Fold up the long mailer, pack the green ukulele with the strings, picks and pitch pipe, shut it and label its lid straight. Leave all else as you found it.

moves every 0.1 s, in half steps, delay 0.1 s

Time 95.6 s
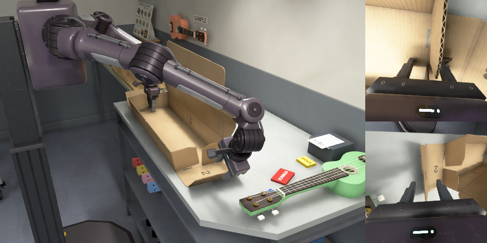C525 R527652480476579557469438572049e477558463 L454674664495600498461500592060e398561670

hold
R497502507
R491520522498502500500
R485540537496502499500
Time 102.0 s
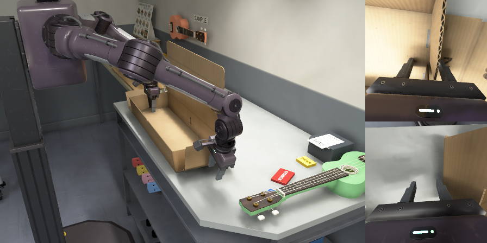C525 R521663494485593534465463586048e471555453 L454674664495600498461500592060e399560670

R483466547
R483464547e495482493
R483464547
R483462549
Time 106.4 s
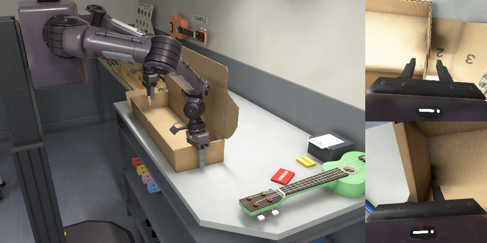C525 R512673519508598479464522590026e484558480 L454651666500600498463501593050e386550676

L468482569470500488500e435490511
L460506589462500485500
L457516595459500484500
L456516589460500486500
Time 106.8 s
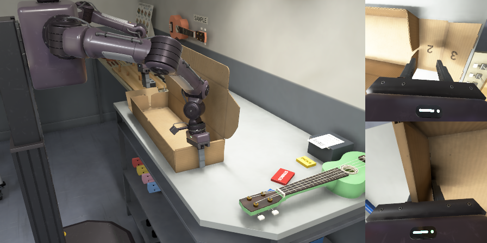C525 R512673519508597479464522590026e484558480 L446647683510596474464528589050e375550678

L462512574466500487500e542516494
L470508559474500490500
L473506552477500491500
L483504539483500492500
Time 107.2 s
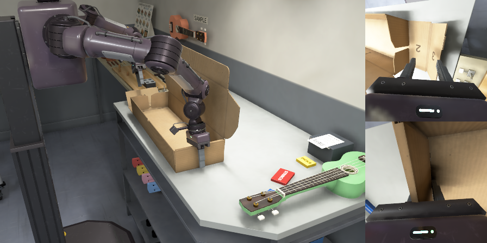C525 R512673519509597479464522590026e484558480 L437650700519585451468552579050e388556675

L499498518
hold
hold
hold
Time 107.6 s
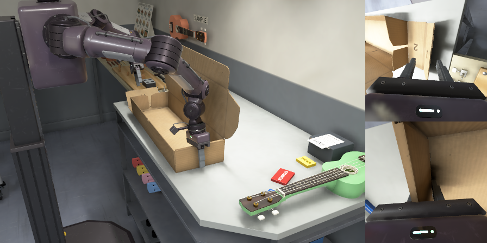C525 R512673519509597479464522590026e484558480 L436651704521582447470557576050e392558673

L502498498
L501502496
L507522481498498498500
L512546468496498499500
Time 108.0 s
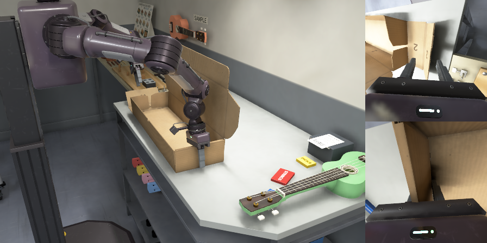C525 R512673519508597479464522590026e484558480 L437653702522581446470558575050e391560673

L513556464496500499500
L513552466496500499460
L507530477498500498460
L503508490500500500460
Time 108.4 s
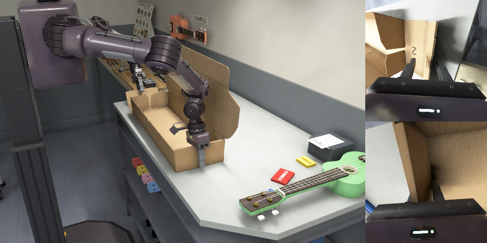C525 R512673519508597479464522590026e484558480 L439663696522579443470561573050e393566671

hold
L502498498500500500464
hold
hold
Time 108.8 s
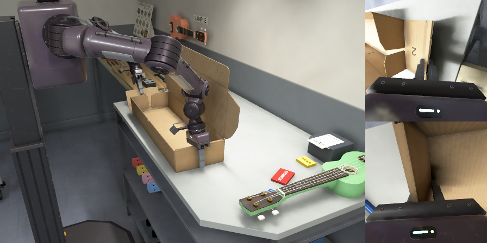C525 R512673519508597479464522590026e484558480 L439663696523579443470561573003e393567671

hold
L502498498504500501500
L503484490515500506500
L505464481526500512500
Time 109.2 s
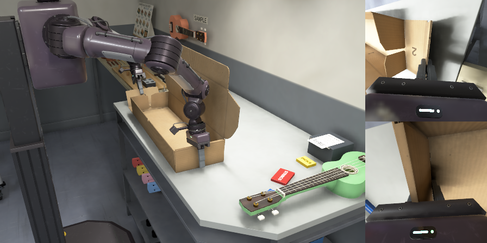C525 R512673519508597479464522590026e484558480 L439662695521582447469557576002e389564673

L510446470534500513500
L513438464538500515500
L519436451543500516500
L526438440547500519500
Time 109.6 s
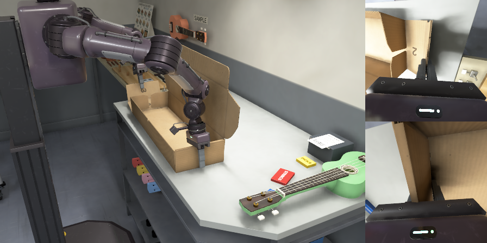C525 R512673519508597479464522590026e484558480 L442649689509597477463525590002e373553678

L530446429549500519500
L533456422549502519500e566474493
Re501512510 L534468416549502519500e606462479
L536478414547502519500e637452456
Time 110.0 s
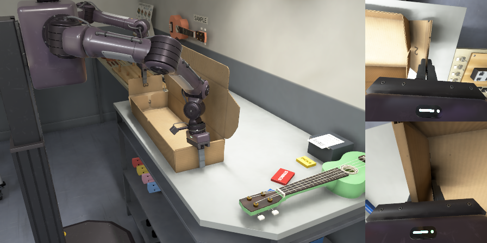C525 R512673519508597479464522590026e484558480 L447639676495599512462487592002e380549677

L535492418543502518500e651446430
L530502427539502517500e646446406
L521506446526502510500e603466418
L512506470513500504540e553484450
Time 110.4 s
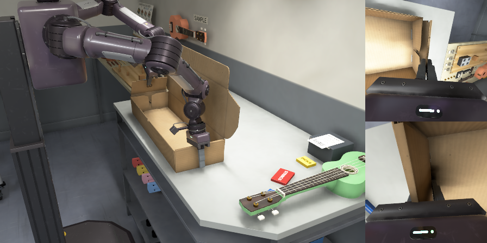C525 R512673519508597479464522591026e484558480 L453637660482588544467452581002e411537662

L498500502495500497540e496478499
L488492530478502491540e442472543
L481482549466502487540e397478571
L476474558459500484540e371486575
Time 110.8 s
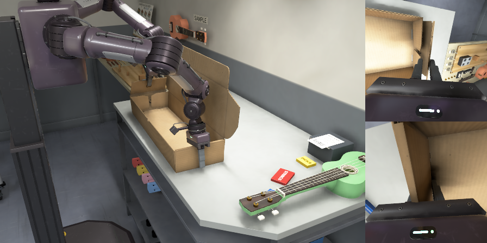C525 R512673519508597479464522591026e484558480 L452635664486593534465463586031e406531665

L475470566455500482529
L472472573451500481500
L463494596457500484500
L455522620466500487495e426550521
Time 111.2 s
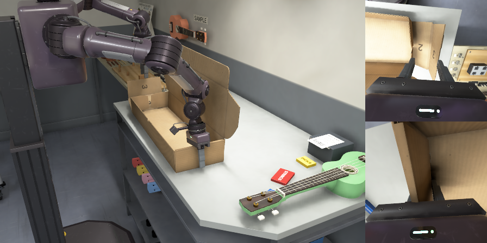C525 R512673519508597479464522591026e484558480 L446630679499600504463496593059e382532675

L456542614470500488500e463552511
L464552588472500490500e497546507
L482566545477500491500e523548503
L499586506480500491500e532552499
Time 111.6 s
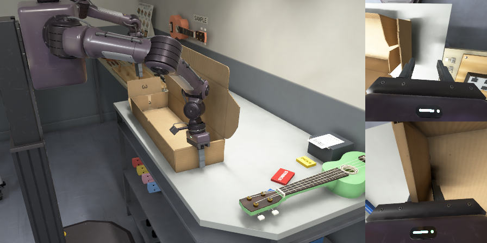C525 R512673519508597479464522591026e484558480 L437640702508598480463521590048e372542678

L509592478483500492500e534550495
L515584463487500494500e527544494
L517564453491500495500
L519544449492500497500
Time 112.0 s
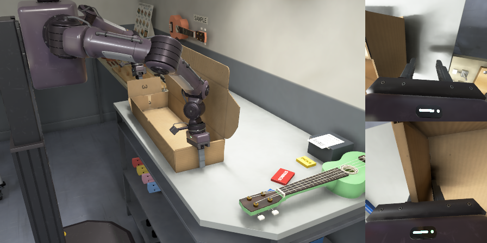C525 R512673519508597479464522591026e484558480 L439659697513594468465534587048e379553677

L521512448
L521482450
L519466453
L521468448
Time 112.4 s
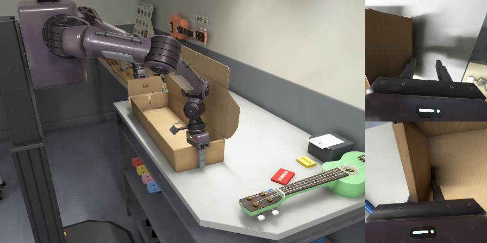C525 R512673519508597479464522591026e484558480 L443659686514593465465538586048e377554677

L521466450
L519460453
L521462448
L524468442
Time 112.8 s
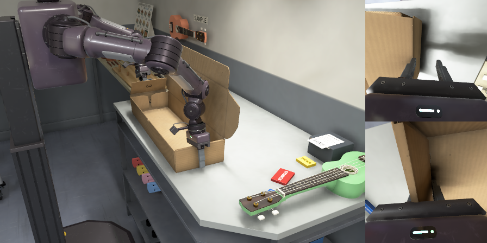C525 R512673519508597479464522591026e484558480 L447651675514593466465537586048e374552678

L525484436
L526500431e516496496
L522512442502500502500e524498497
L517518461508500503500e524506497
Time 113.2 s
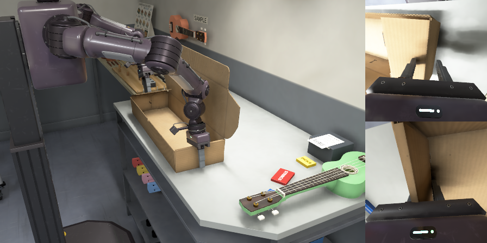C525 R512673519508597479464522591026e484558480 L453650662514593466465536586048e377551677

L509518478508500503500
hold
hold
L500512498505500503500
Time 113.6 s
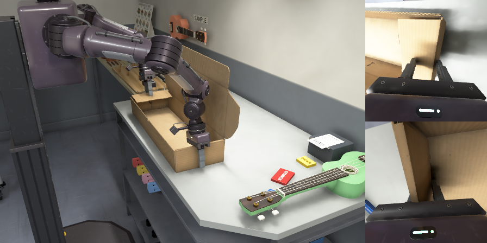C525 R512673519508597479464522591026e484558481 L454652660512595470464533588048e379552677

L499524496511500505500
L501528496515500506500
L502528498517500508488
L500526500519500507500
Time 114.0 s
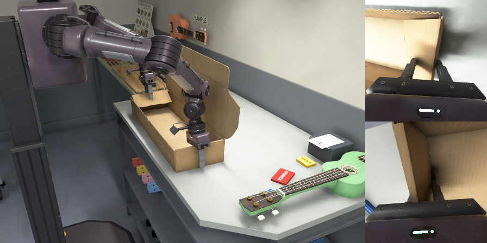C525 R512673519508597479464522591026e484558481 L454657659508597479463522590048e383553676

L497526505522500509500
L495530511526500510500
L494536515528500510500
L491536523530500512497
